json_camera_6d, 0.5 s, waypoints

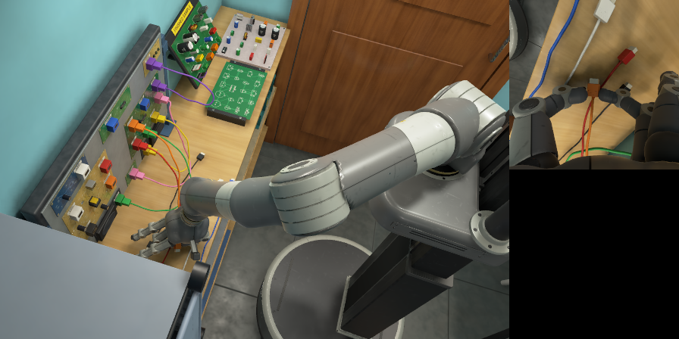R -220 211 1186, -36 53 77, -90 0 -43, 15, tips 0 -22 157, 30 111 168, 0 16 160, -30 110 169. Base. Camera 1946, 11 -55 -83
{"arm": {"position": [-0.220, 0.211, 1.186], "rotation": [0.229, 0.847, -0.480, -0.905, 0.003, -0.426], "gripper": 0.015, "thumb": [0.000, -0.022, 0.157], "index": [0.030, 0.111, 0.168], "middle": [0.000, 0.016, 0.160], "ring": [-0.030, 0.110, 0.169]}, "base": [0.000, 0.000, 0.000]}

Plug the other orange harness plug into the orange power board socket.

{"arm": {"position": [-0.216, 0.203, 1.176], "rotation": [0.229, 0.847, -0.481, -0.905, 0.002, -0.426], "gripper": 0.000, "thumb": [0.000, -0.018, 0.156], "index": [0.030, 0.100, 0.174], "middle": [0.000, 0.008, 0.156], "ring": [-0.030, 0.106, 0.172]}, "base": [0.000, 0.000, 0.000]}
